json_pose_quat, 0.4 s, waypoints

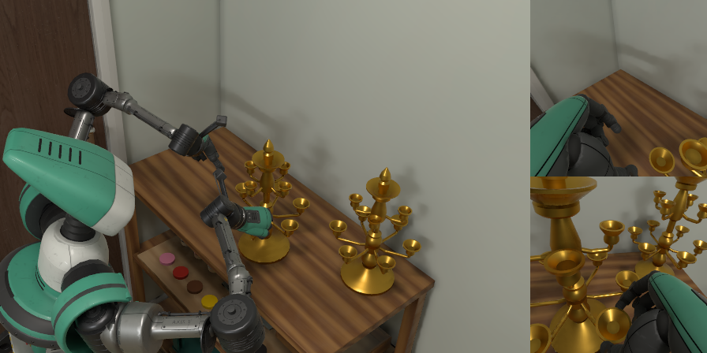R 534 9 170, 17 49 -86, 96 -28 3, 28, tips 15 17 124, 15 75 125, 6 45 63, -10 43 56, -22 41 52. L 509 196 261, 50 -6 -86, -15 -99 -2, 29, tips 15 -16 125, 15 -77 125, 7 -43 74, -10 -40 66, -21 -39 59. Base. Camera -43 -1169 1336, 36 71 -61, 90 -43 4
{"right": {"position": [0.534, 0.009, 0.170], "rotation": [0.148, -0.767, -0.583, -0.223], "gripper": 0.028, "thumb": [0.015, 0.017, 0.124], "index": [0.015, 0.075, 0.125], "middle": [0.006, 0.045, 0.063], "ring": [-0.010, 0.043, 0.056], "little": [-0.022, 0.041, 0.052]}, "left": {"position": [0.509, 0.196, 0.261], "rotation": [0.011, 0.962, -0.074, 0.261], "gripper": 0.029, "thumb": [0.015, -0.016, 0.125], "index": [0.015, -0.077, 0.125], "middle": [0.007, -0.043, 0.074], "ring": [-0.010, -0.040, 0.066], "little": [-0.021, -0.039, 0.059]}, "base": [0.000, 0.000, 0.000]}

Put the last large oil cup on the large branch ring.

{"right": {"position": [0.534, 0.013, 0.163], "rotation": [0.151, -0.766, -0.582, -0.227], "gripper": 0.013, "thumb": [0.015, 0.024, 0.123], "index": [0.016, 0.068, 0.124], "little": [-0.021, 0.041, 0.052]}, "left": {"ring": [-0.010, -0.040, 0.065], "little": [-0.022, -0.039, 0.059]}}
